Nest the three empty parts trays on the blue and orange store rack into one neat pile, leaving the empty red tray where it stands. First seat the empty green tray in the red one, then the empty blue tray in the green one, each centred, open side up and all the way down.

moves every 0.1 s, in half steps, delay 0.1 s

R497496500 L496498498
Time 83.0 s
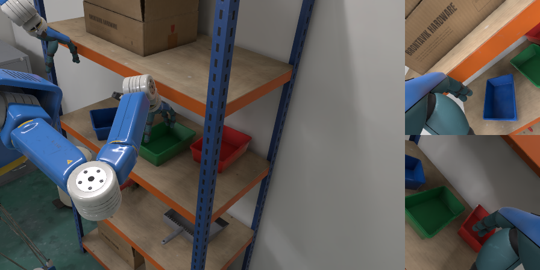C534 R472651482500600500552500585096t515488623i521606624m504606625e450624381 L387619524500600500448500415096t515512623i521394624m504394625e312560559

B495500500
B483500500
L495496497 B467500500
B453500500
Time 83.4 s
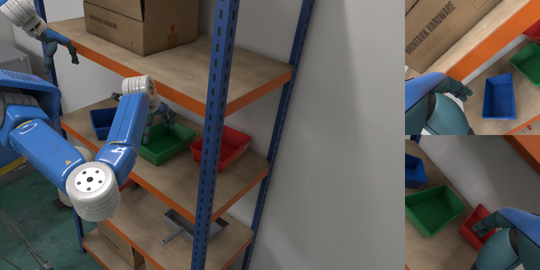C534 R471652480499600499552501585096t515488623i521606624m504606625e449624379 L386620522499600499448499415096t515512623i521394624m504394625e310560557

B445500500
B444500500
B449500500
B460500500
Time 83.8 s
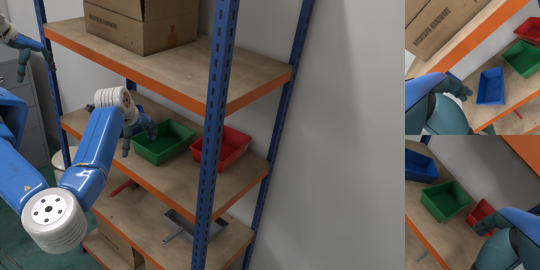C534 R458651458500600500552500585096t515488623i521606624m504606625e438625361 L372618500500600500448500415096t515512623i521394624m504394625e299559539

B477500500
B492498499
B500490496
B503477492
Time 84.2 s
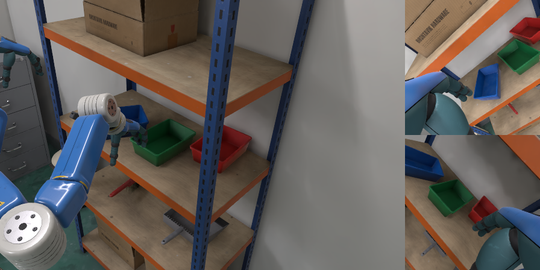C534 R454651451500600500552500585096t515488623i521606624m504606625e432624351 L368618493500600500448500415096t515512623i521394624m504394625e294560529

B503463488
B502452484
B501443481
B501437478
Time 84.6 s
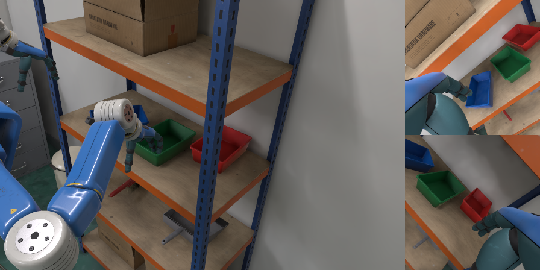C534 R468651440501600499555500583096t515488623i521606624m504606625e441625341 L384619486501600499445500417096t515512623i521394624m504394625e310559523

B501434477
B501435477
R493496504 B502437478
B502441479
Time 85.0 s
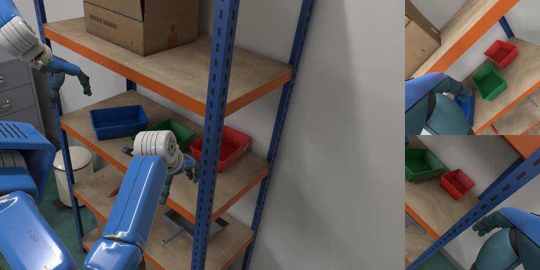C534 R496652413499600500561500579096t515488623i521606624m504606625e459625319 L415619465499600500439500421096t515512623i521394624m504394625e340559509

B502449482
B501459485
B501470489
B500483494
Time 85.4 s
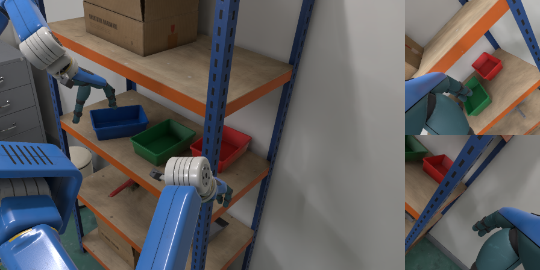C534 R513652394499600500565500576096t515488623i521606624m504606625e473624300 L435619449499600500435500424096t515512623i521394624m504394625e362560498

hold
hold
hold
hold
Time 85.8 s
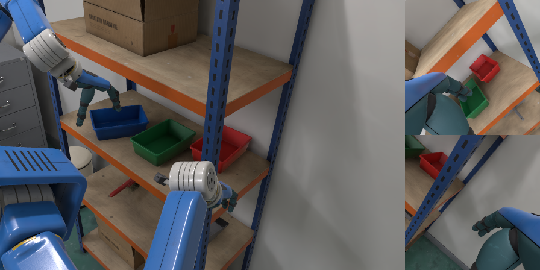C534 R513651392500600500565500576096t515488623i521606624m504606625e476624297 L436619448500600500435500424096t515512623i521394624m504394625e366560496

hold
hold
R506502492 L517512504502500496500t500496501i500504501m500505500 B500500500
L522528526502500490500t500489501i500512501m500512500
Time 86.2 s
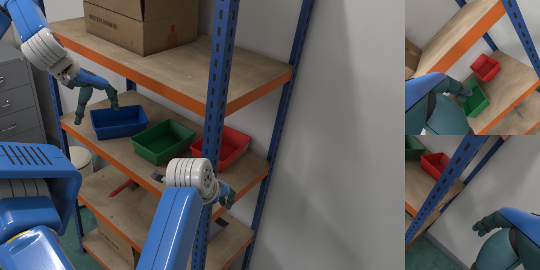C534 R513651393500600500565500576096t515488623i521606624m504606625e475624297 L436619449500600500435500424096t515512623i521395624m504394625e367560495

L525546552504498483500t500489501i500514501m500512500
L527554566506496482500t500488500i500511500m500512500
L529562575509492482500t500489500i500511500m500512500
L532566575509490482500t500488500i500511500m500512500
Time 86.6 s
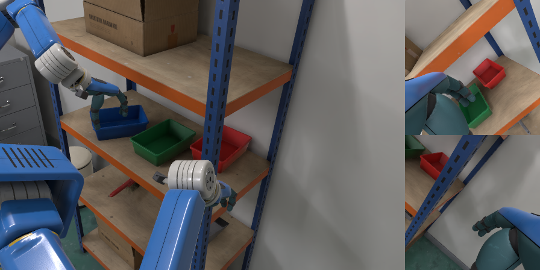C534 R513651393500600500565500576096t515488623i521606624m504606625e475624297 L442629459510599503437509423073t515497624i521411626m504409625e367566499

L526568575510492481500t500488500i500511500m500512500
L519568575512494480500t500489500i500511500m500512500e488554529
L510570578510496478500t500491500i500505500m500505500e475552529
R496496498 L505570580511498475500t500498500i500504500m500504500
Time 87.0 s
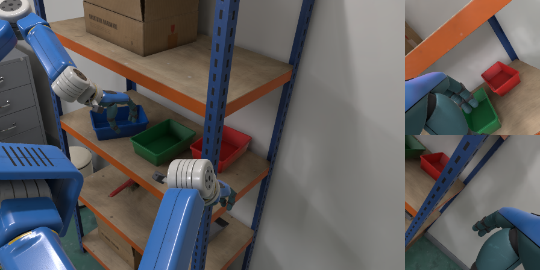C534 R513652393500600500565500576096t515488623i521606624m504606625e475624297 L448643475522597511443522421044t515483625i521425626m504425625e366577505

L497572581509502474500t500497500
L493574582508504475500i500504499
L490574581508506478500t500491498i500507498m500504499e445566525
L490576581509508479500t500499500i500499500m500501500e450562518
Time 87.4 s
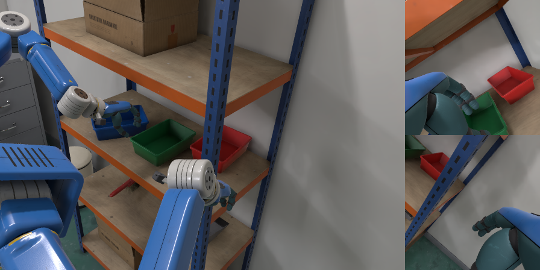C534 R513651393500600500565500576096t515488623i521606624m504606625e475625297 L449658491537591515446535423037t515479624i521429625m504427625e357589511

L489576577507510481500i500497501e449562514
L487576574506512482500e448564510
L484574571506512485500m500499500e453560506
L485566563505512488500e461550504
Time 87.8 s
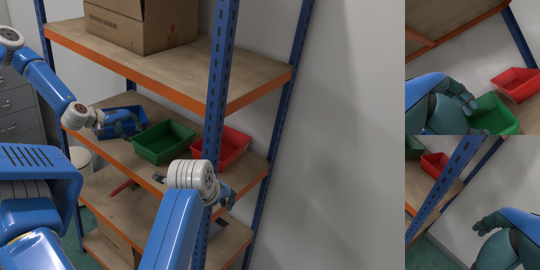C534 R513652393500600500565500576096t515488623i521606624m504606625e475625297 L448674506549585516446545429036t515479624i521427626m504428625e347602514

L486554551504510489500e470542502
L488540539502508490500
L494520521
hold
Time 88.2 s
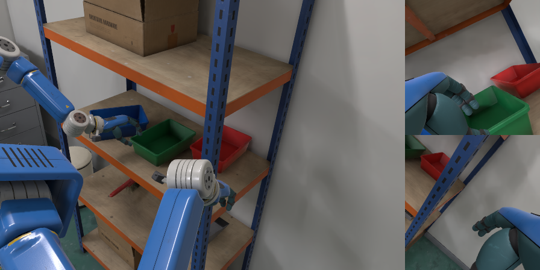C534 R513651393500600500565500576096t515488623i521606624m504606625e475625297 L446684516556582515445550433037t515479625i521427626m504428625e340611515

L499496498
hold
hold
hold
hold
